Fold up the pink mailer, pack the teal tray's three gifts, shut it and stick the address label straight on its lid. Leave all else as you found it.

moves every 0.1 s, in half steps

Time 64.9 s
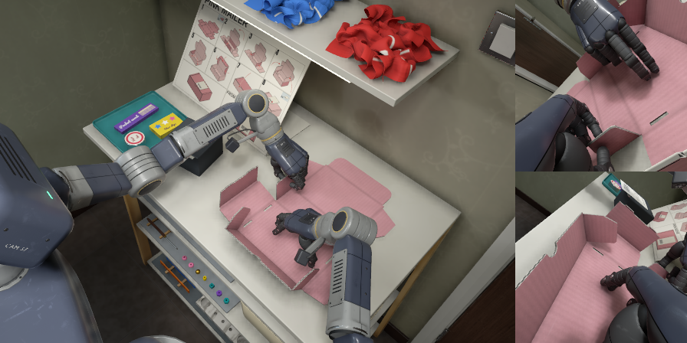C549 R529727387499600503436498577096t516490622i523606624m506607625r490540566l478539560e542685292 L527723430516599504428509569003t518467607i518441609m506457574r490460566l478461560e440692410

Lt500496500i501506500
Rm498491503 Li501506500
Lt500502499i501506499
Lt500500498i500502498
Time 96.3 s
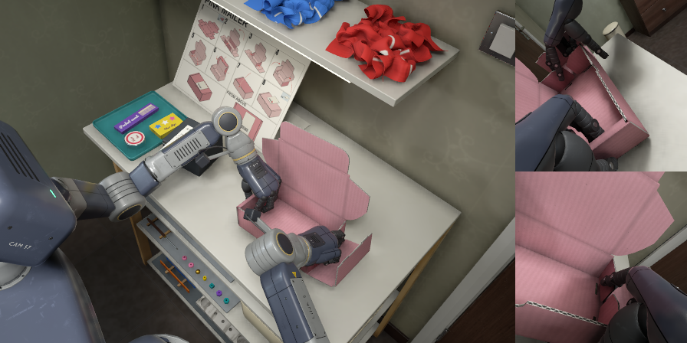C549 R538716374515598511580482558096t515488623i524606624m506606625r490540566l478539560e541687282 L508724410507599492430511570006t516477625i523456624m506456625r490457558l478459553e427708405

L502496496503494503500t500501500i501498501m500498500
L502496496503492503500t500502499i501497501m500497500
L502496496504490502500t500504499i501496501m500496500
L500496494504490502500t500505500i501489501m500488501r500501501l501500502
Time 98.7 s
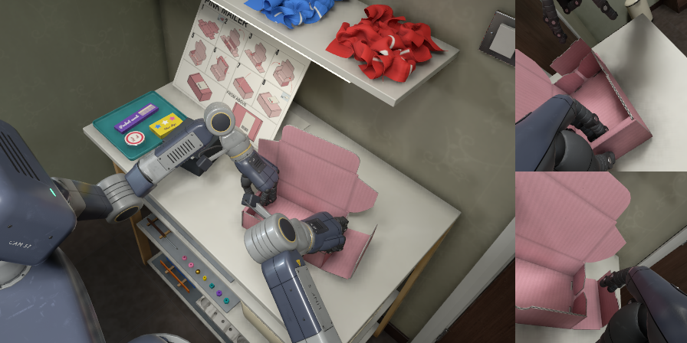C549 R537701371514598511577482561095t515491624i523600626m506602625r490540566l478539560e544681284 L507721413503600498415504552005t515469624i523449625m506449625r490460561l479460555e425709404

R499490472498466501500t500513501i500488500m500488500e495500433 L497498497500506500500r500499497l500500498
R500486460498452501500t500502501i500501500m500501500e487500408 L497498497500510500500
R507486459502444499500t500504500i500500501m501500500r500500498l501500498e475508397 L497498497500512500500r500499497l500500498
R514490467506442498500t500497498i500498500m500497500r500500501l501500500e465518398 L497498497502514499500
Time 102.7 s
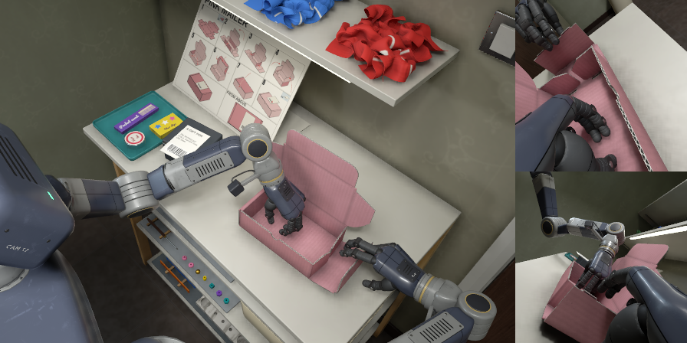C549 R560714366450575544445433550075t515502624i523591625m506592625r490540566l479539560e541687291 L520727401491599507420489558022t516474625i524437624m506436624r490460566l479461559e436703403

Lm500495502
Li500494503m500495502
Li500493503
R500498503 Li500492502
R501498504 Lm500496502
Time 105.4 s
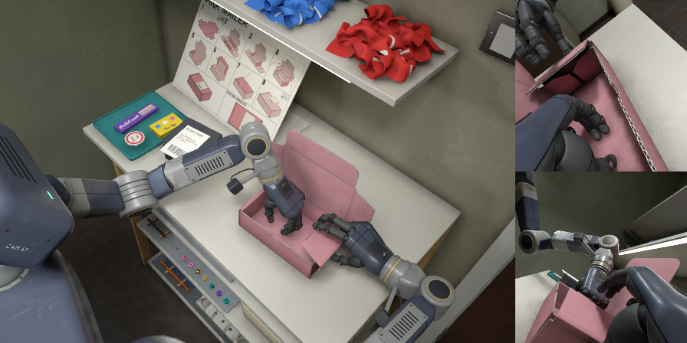C549 R544708379442561554455421542077t515499624i523591625m506592625r490540566l479539560e535698291 L520727402492599507420489558026t516474625i523432625m506433626r490460566l479461559e436703403

R486498512e500498497 Li502489502
R492500506t500507500
hold
Li502490503
Rt500507501
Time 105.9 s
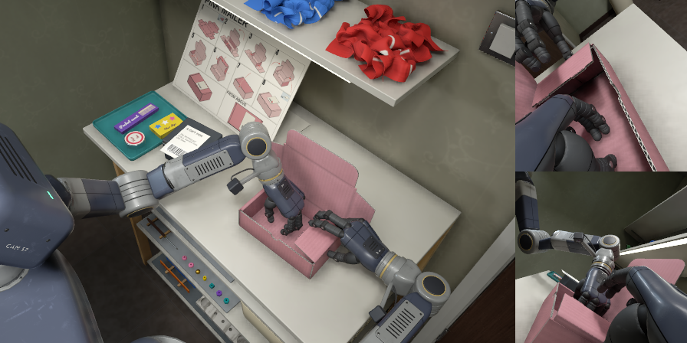C549 R543708381442562554455421542076t515501624i523591625m506592625r490540566l479539560e535698290 L520727402492599507419489558025t516474625i524432625m506433626r490460566l479461559e436703403

R498500504499500498500t500504501i500492500m500492500 Li502490502m500498500
R497500505496500495500t500503501i500488500m500488500
R494500505494500492500t500501500i500489500m500488500
R494502505492500491500t500501500i500488500m500488500 Li501490502m500501500
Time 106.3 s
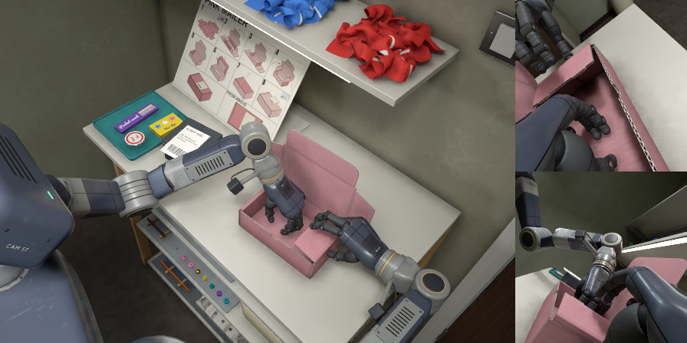C549 R543708381444565552452424544066t515500624i523581625m506581625r490540566l479539560e536697290 L520726402492599507419489558026t516474625i524433626m506432626r490460566l479461559e436703403

R495504507488500489500t500501500i500488500m500488500 Li501490502
R492506509484500485500i500488500m500488500
R489510509482500479500i500487500m500488500
R489512509479500476500t500505500i500500499m500500499
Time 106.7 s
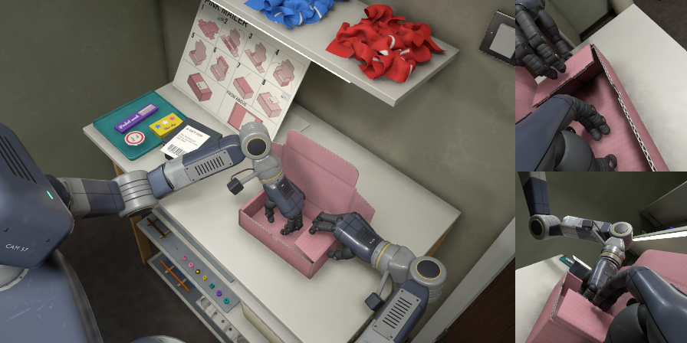C549 R541710382453577544444436552052t515499624i523566626m506566626r490540566l479539560e537694289 L520726402492599507419489558025t516474625i524433626m506433626r490460566l479461559e436703403

R492514509476500475500t500510501i500502499m500502499r500500498l500500498
R495518507475500474500r500500497l501500497e516470500
R495516504480500480500t500511501i500497500m500497500r500500497e513476500
Rt500508500r500500497l501501498e504490499
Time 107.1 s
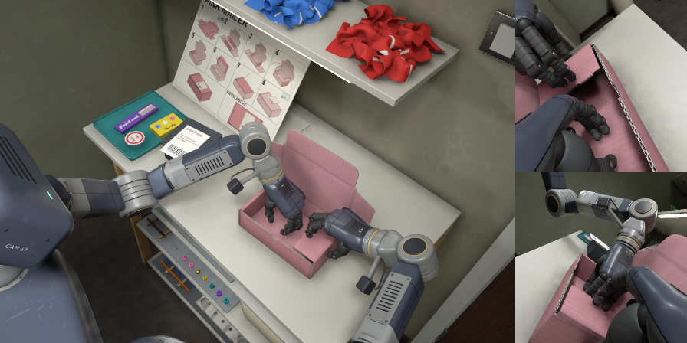C549 R541714382468590529434457561047t515506625i523567625m506568625r490540564l479539557e541689289 L520726402492599507419489558025t516474625i524433626m506433626r490460566l479461559e436703403

Rm500496499r500501498l500501498
Rr500501498
Li501491502
R497502503500500500500
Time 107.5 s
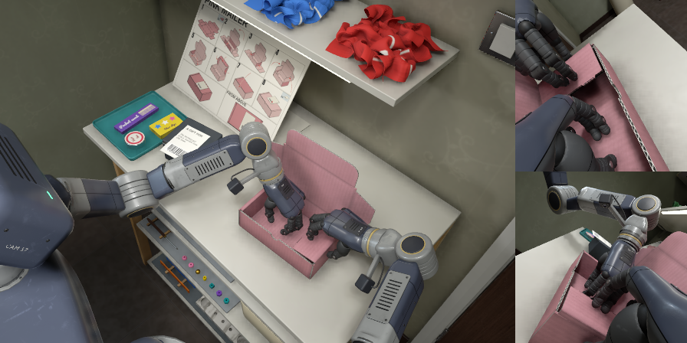C549 R541714382469591528433458562042t515507625i523564625m506565624r490541561l479540555e541688289 L520727402492599507419489558025t516474625i524433626m506433626r490460566l479461559e436703403

R498508501494500492500
R502514499486500483500t501505500
R503518497483500483500t501508500i500496500m500495500 Li502491502
R502516499484500485500i500495500m500494500 Li502491501
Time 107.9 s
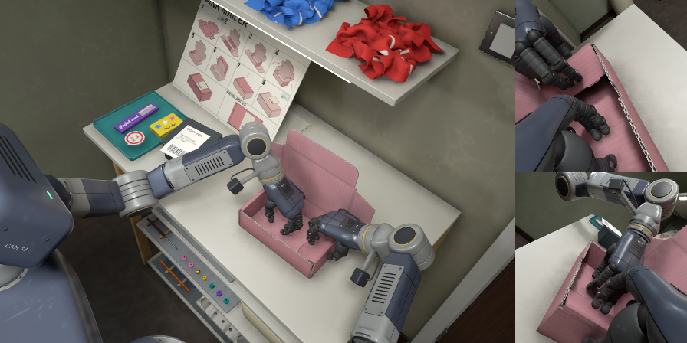C549 R542716382478596520430470565037t515512625i523563625m506564624r490541561l479540555e542685289 L520726402492599507419490558025t516474625i524433626m506433626r490460566l479461559e436703403

R502514499490500488500t500506500i500494500m500494500
R502512499494500492500t500506499i500494499m500494499
R502508499t500507499i500495499m500495499 Li501492502
R500504500499500498500t500506499i499495499m500494499
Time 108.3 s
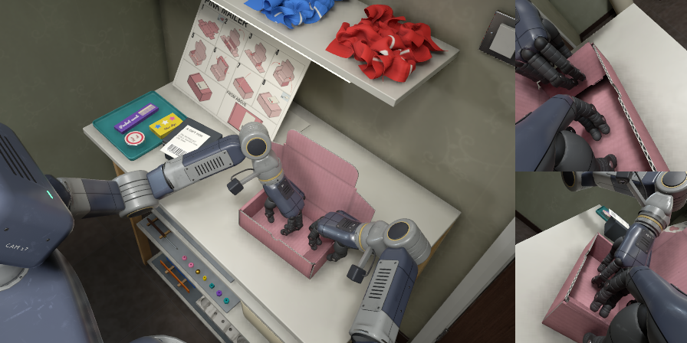C549 R543719381485598514428479567024t516518624i524557625m506558624r490541561l479540555e543684290 L520727402492599507419489558026t516474625i524432625m506433625r490460566l479461559e436703403

Rt500506499i499495499m500494499
Rt500507500i499494499m500494499r500501499l500500499
Rt500509499i499494499m499493498r500501498l500501498
Rt500511499i499493499m499493498
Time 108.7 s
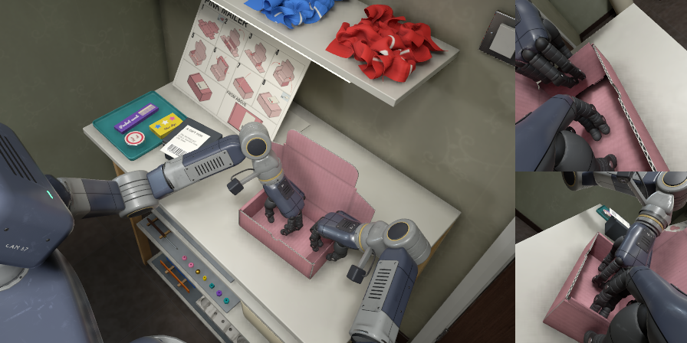C549 R543719381485598514428479567018t515521624i523553625m506554625r490542560l478541554e543684290 L520727402492599507419489558025t516474625i524433625m506433625r490460566l479461559e436703403

Rt501512498i499493498m499492497r500501498l500501498
Rt501514498i499492498m500492497r499501498 Li501493503
Rm500492497r499501498l500501498
hold
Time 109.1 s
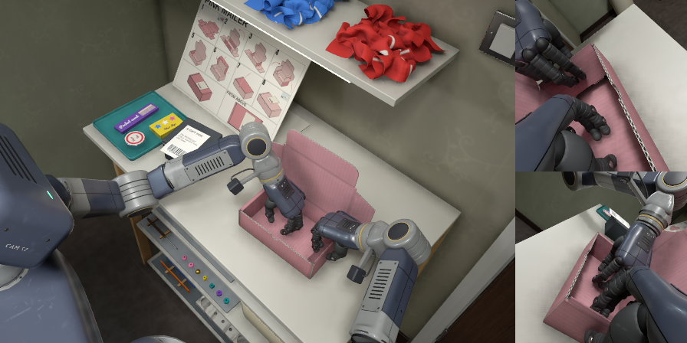C549 R543719381485598514428479567015t515521624i523552625m506552625r490543557l478542552e543684289 L520726402492599507419490558025t516474625i524433626m506433626r490460566l479461559e436703403

R506508500497500497500t501518496i498492497m499491496l501500500
R511516498494500492500t501519495i498491496m499490495r500500501
R511520498489500491500t501520495i497488496m499487494r500499501l501499501 Li501492501
R508522501489500491500t501519495i497486495m498486493
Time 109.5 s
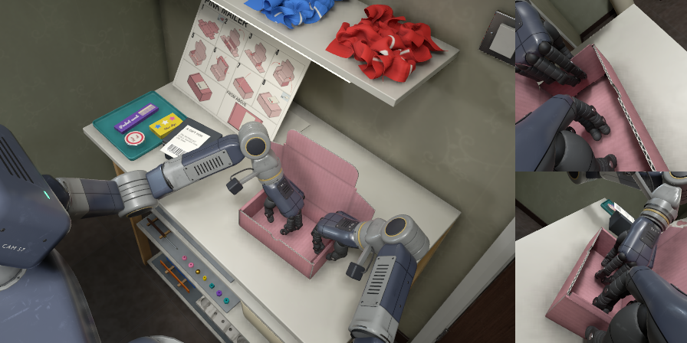C549 R544720380490599509427486567010t517526623i524551626m509551625r490542558l479541552e543682291 L520726402492599507419490558026t516474625i524432626m506433626r490460566l479461559e436703403

R507522502494500492500t500518496m497486493
R506518500496502495500t500519495i496487494 Li501494501
Rt500521494i495489495m497489494
Rt501523493m501489494
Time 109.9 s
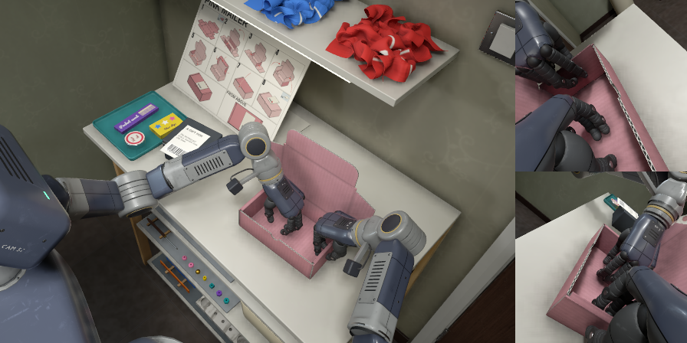C549 R544720380492599507427489568008t516527623i525549625m502549625r490542558l479541552e543681291 L520727402492599507419490558026t516474625i524432625m506433626r490460566l479461559e436703403

Ri494489495m503488493r500501499
Rt501525493i495488495m503487493 Li501495501
Rt501525492i495487494m502486492l500500499 Lm500500499
Rt501525492i496485493r500500499
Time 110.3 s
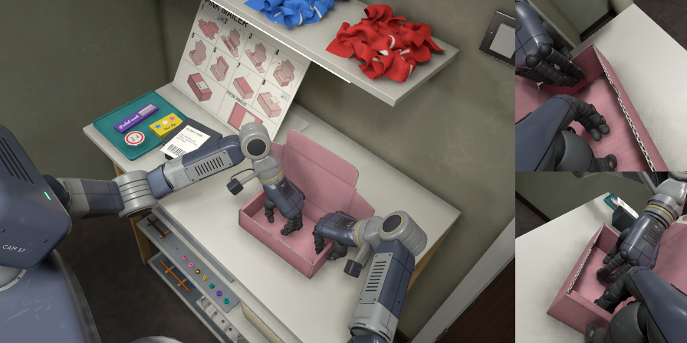C549 R544721380492599507427489568007t517528623i520550625m506550625r490543558l478541552e543681291 L520727402492599507419489558025t516474625i524432625m506433625r490460566l479461559e436703403

hold
R503520500t499519494i501487494m499488493r500501499l500501499e500500497 Li502495502
R500524500t498515496i500490496m499490495r500501499
R500528500t499512497i499492497m499492496 Lm500500501
